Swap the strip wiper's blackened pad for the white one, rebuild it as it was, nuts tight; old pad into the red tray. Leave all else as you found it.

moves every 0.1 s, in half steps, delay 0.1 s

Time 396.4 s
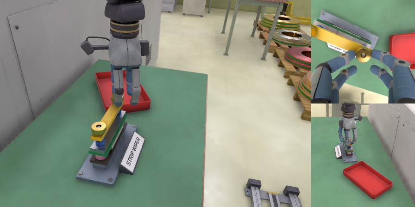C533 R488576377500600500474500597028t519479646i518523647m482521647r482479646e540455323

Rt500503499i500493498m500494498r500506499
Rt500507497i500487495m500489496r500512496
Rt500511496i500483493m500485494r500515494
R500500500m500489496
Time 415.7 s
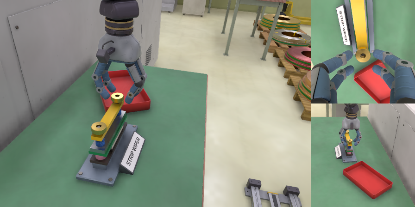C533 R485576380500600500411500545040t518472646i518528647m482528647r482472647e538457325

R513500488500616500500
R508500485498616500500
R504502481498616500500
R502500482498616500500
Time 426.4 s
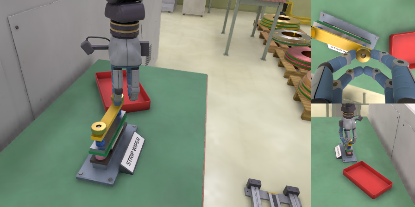C533 R487576377500600500464500593024t520481647i518521646m482507642r482493642e540456324

R492500515500388500500t499508498i500489497m500503502r500497502
R489500513500386500500t499507498i500491497m500505502r500495502
R485500508502386500500t499505498i500493498m500506502r500494502
R483500506502386502500i501494499m500506502r500494502
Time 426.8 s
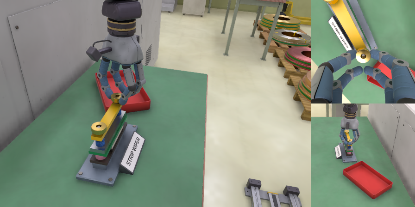C533 R485576380500600500409500542024t519480647i518521647m482510644r482490644e538457325

R482500502500384502500t499504499i501495499m500505502r500495502
R482500500500384500500t499506498i501494498m500502500r500498500
R481500496502386500500t499509497i501490497m500497499r500503499
R485500492502386500500i501490497
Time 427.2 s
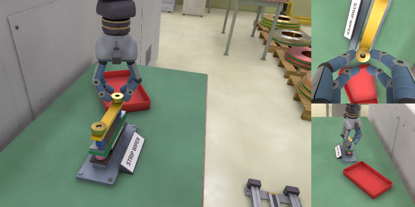C533 R482576380500600500404500473025t519479647i518521647m482515645r482485645e537458326

R485498490502386502500t499510496i501489496m500495498r500505498
R488500485500386500500t500509497i501490497m500498499r500502499
R490500485500386502500i501490497
R492500485500386502500t499510497i501490497m500499500r500501500
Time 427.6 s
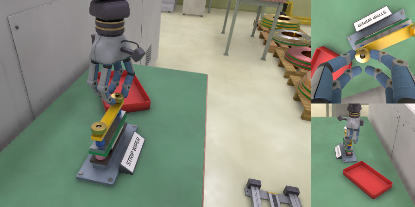C533 R480576378500600500452500412024t519480647i518520646m482511643r482489643e535458325

R500500482502386500500i501489497m500498500r500502500
R500500482502388500500i501489497
R502500484500406500500i501489497m500499500r500501500
R505500489500430500500t499508497i501491497m500502500r500498500
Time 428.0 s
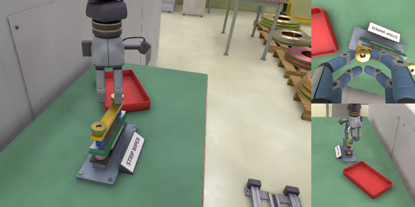C533 R479576374500600500537500407025t519479647i518520647m482509643r482491643e536457323

R503500494500462500500t499507498i501493498m500504501r500496501
R502500498500484500500t499506498i501495498m500506501r500494501
Ri501495498m500504501
Rt500508497i501492497m500499500r500500501
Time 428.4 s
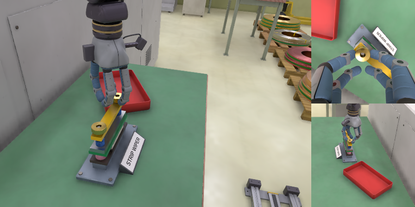C533 R480576373500600500558500419025t518479647i518520647m482513644r482487644e536457322

R500500498500502500500t500507498i501492498m500497499r500503499
R500500500500506500500t500502500i500497500m500499500r500502500
R498500500500514500500t500499500i500501500m500501500r500500499
R498500502500528500500m500502500r500498500
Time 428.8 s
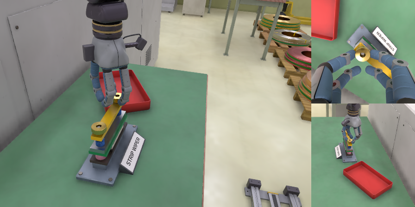C533 R480576373500600500556500417026t519479647i518521647m482512644r482488644e536457322

R497500506500546500500t500499499i500501499m500503500r500497500
R497500512498574500500t500499500i500502500
R498500514498600500500t500498499i500504500m500504500r500496500
R500500516498612500500t500494500i500507500m500509501r500491501
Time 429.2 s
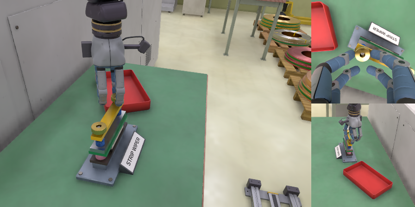C533 R479576375500600500519500402029t519477647i518522646m482515644r482485644e535457323

R502500518500616500500i500506500m500511502r500489502
R506500517500616500500t500497500i500503500m500510502
R510500515500616500500r500494502
R514500513498616500500
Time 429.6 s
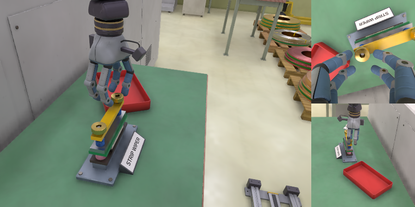C533 R480576378500600500442500418040t519472647i518528646m482525646r482475646e535458325

R515502510498616500500
R515500506498616498500m500501500r500499500
R517500504500616498500r500499500
R518500500500616500500
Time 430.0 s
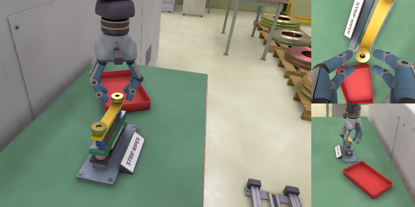C533 R483576380500600500401500486040t519472647i518528646m482527646r482473647e537458326

R518500496500616500500
R515500492498616500500
R513500490498616500500
R513500488500616500500
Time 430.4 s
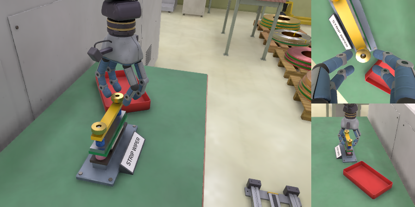C533 R486576379500600500422500562040t519472647i518528646m482527646r482472647e539457325

R508500485500616500500
R506502483498616500500
R502500482498616500500
R498500482498616500500
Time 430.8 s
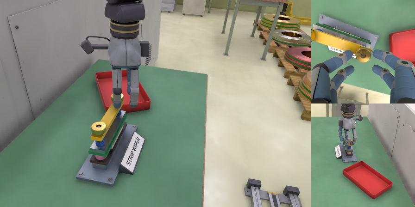C533 R488576376500600500502500600040t519472647i518528646m482527646r482472647e540455323

R496500482500616500500
R492500485500616498500
R488500487498616498500
R485500490498616500500
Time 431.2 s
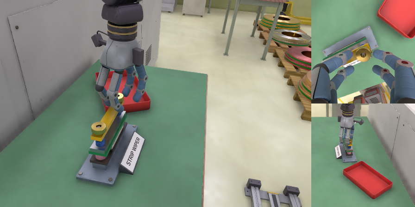C533 R487576373500600500566500575040t519472647i518528646m482527646r482472647e540455321

R485500492500616500500
R483500494500616500500
R482502498498616500500
R482500502498616500500
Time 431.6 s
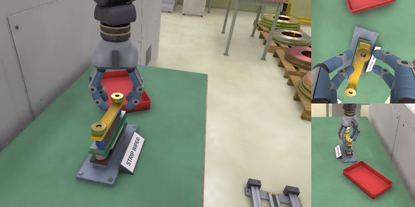C533 R483576371500600500600500493040t519472647i518528646m482527646r482472647e538455321

R484500504500608500500
R490500503500570500500
hold
R500500502500506500500
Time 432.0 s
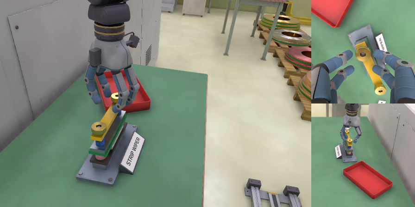C533 R481576372500600500583500445040t519472647i518528646m482527646r482472647e537456321

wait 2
Rt500502500i500499500m500499500r500502500
Rt500505500i500495500m500496500r500505500
Rt500505500i500492500m500492500
Rt500505500i500495500m500496500r500505500
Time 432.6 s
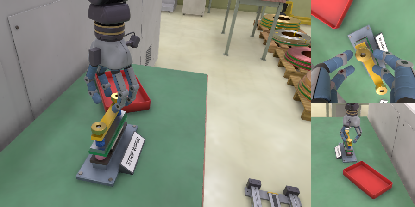C533 R481576372500600500583500444035t519475647i518526646m482526646r482475647e537456321

Rt500505500i500495500m500496500r500505500
Rt500502500i500499500m500499500r500502500
Rt500503499i500494498m500495499r500505498
Rt500507497i500488496m500489497r500511496
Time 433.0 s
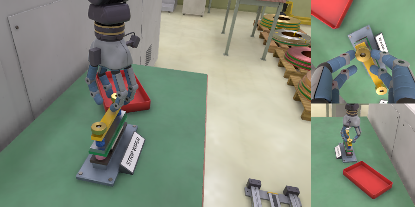C533 R481576372500600500583500444027t519479647i518522647m482521646r482479647e537456321

R500500500500498500500t500511496i500483494m500485495r500515494
R502500498500490500500
R504500498500478500500t500512496i500482494m500491497r500508497
R506500497500458500500r500504499
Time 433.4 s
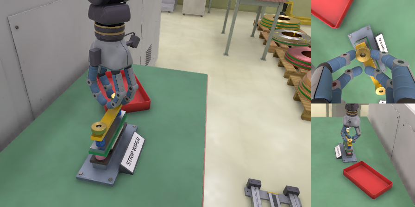C533 R481576372500600500586500448024t519480646i518520646m482508642r482493641e537456321

R508500497500438500500m500497499
R512498499500414500500
R516498500502394500500
R518500502502384500500
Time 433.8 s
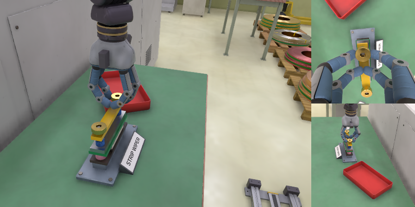C533 R483576371500600500600500494024t519480646i518520646m482507642r482493642e538455321

R517500504500382500500
R515500508500382500500t499511497i500484495m500499500r500501500
R514500513500380502500t499510497
R510500515502380502500i500485495m500500501r500500501
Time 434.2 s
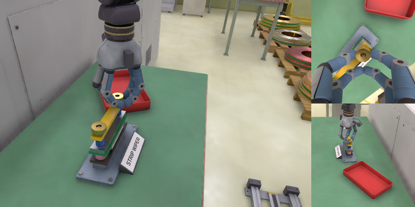C533 R486576373500600500573500569024t519481646i518521647m482507642r482493642e540455321

R506500517502380500500t499508497i501486495m500501500r500499501
R504500516502380500500t499507497i501489496m500503501r500497501
R500500518500380500500t499505498i501491497m500505501r500495501
R500500516500382500500t499504499i501492498m500505502r500495502
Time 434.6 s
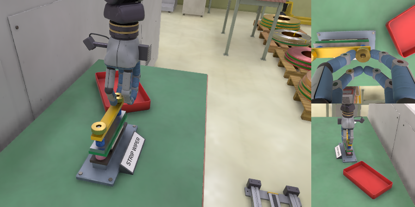C533 R487576376500600500498500600024t519480646i518521647m482509643r482491643e540455323

R494500517502382500500t500505498i501491497m500503501r500497501
R491500513502380500500t500509497i501486496m500497499r500503499
R487500512502380500500
R485500508500382500500i501486495m500496498r500504498
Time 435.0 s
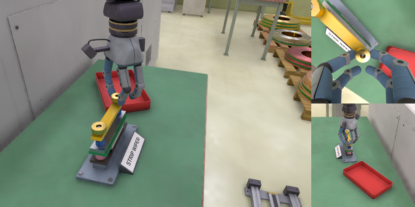C533 R486576379500600500425500566025t519480646i518521647m482511644r482489644e539457325

R483498508500382500500t499510497i501484495m500496499r500504499
R485498506502380500500i501484495m500497499r500503499
R482500500502380502500i501485495
R482500498502380502500t499509497i501487495m500501500r500499500
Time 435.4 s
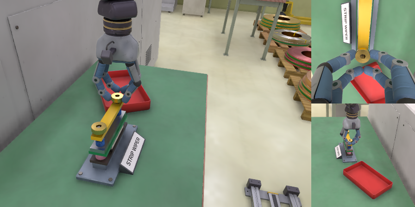C533 R483576380500600500401500490024t520480647i518520647m482507642r482493642e537458326

R483500494500382500500t499508497i501489496m500503501r500497501
R485498490502382500500t499507498i501491497m500504502r500496502
R486500487502380500500t499506498i501492497m500504501
R492500483502380500500i502491497
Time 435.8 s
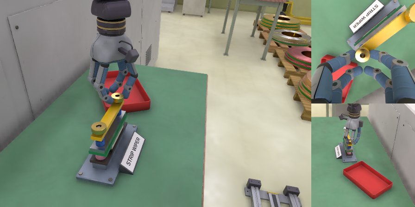C533 R480576378500600500440500420024t519479647i518520646m482510644r482490644e535458325

R492500485500382502500t499508498i502491497m500500499
R500498482500382500500i502491497r500500499
R500500482500384500500t499510497i502487496m500496499r500503498
R502500484500404500500t499510496i502486495r500504498
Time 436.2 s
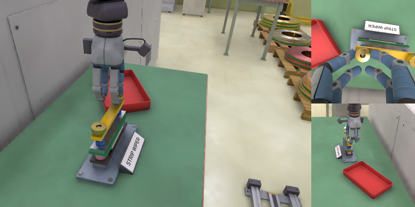C533 R479576375500600500518500402025t519479647i518520646m482511643r482489644e535457323

R505500489500430502500i502487496r500503499
R503500494500460500500t499510497i502487496m500499500r500501500
R502500498500484500500t500509497i502489496m500501500r500499500
Ri502489497r500498501
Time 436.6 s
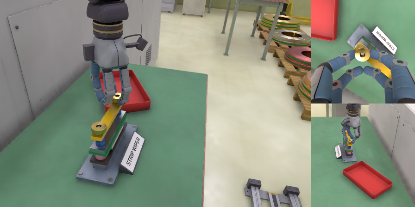C533 R480576373500600500558500418024t518479647i518519646m482508643r482492643e536457322

Rt500508497i502490497m500502501
Rt500506498i501493498
R500500500500506500500t500502499i500497499m500500501r500500499
R498500502500514500500t499500500i500501500m500499499r500501499
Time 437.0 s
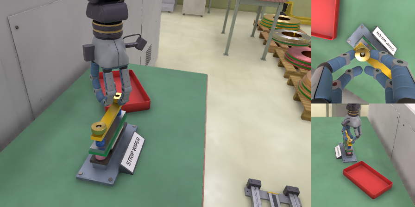C533 R480576373500600500557500418025t519479647i518520646m482510644r482491643e536457322

R498500504500528500500t500499500m500500499r500500499
R497500506500544500500i500501500r500499500
R497500510500572500500t500499500i500501500m500502500r500498500
R498500514500598500500t500497500i500503500m500504501r500496501
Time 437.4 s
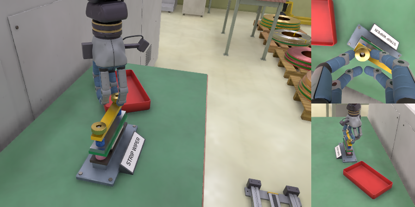C533 R479576374500600500529500404029t519477647i518522647m482510643r482490642e536457323

R500500518498612500500t500493500i500506500m500511502r500489502
R502500518498616500500i500506500m500514503r500486503
R506500517498616500500t500497500m500514503r500486503
R510500513500616498500
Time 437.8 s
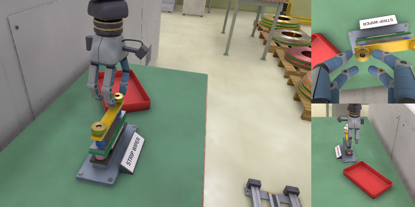C533 R479576378499600500451500413041t519471647i518527647m482522645r482478645e535458325

R514502513500616498500m500505501r500495501
R513502511498614500500t500501500m500503501r500497501
R515500508498614500500
R516500502500616500500m500501500
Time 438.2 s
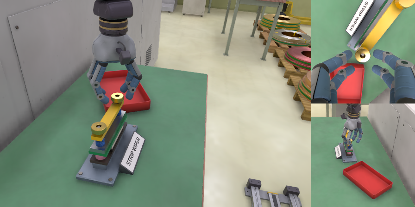C533 R482576380500600500403500474040t519471647i518528647m482527647r482473647e537458326

R518500500500616500500
R518500496500616500500
R515500494498616500500
R515500490498614500500
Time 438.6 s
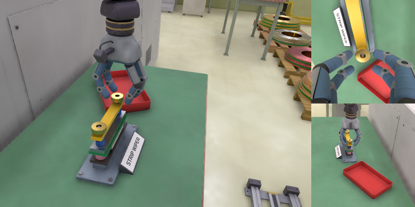C533 R486576379500600500415500553040t519472647i518528647m482528646r482472647e539457325

R513500488498614500500
R508500485500608500500
R505500489500570498500
R502500496500530500500
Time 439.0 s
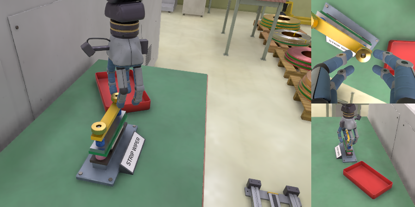C533 R488576377500600500468500595040t519472647i518528647m482528646r482472647e540455323

hold
R500500500500500500500
Rt500503500i500498500m500499500r500502500
Rt500506500i500495500m500495500r500505500
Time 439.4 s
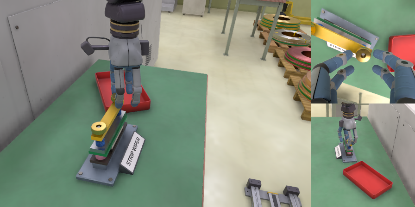C533 R488576377500600500471500596040t519472647i518528647m482528646r482473647e540456323

Rt500506500r500505500
Rt500506500i500495500m500495500r500505500
Rt500505500i500495500m500495500r500505500
Ri500495500m500495500r500505500
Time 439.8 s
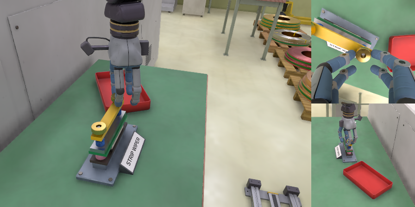C533 R488576377500600500471500596028t519479647i518523647m482522646r482478647e540456323

Rt500504499i500496499m500497499r500504499
Rt500508497i500490496m500492497r500509497
R500500500500498500500t500512495i500484494m500487495r500513494
R500500502500490500500m500489496r500511495
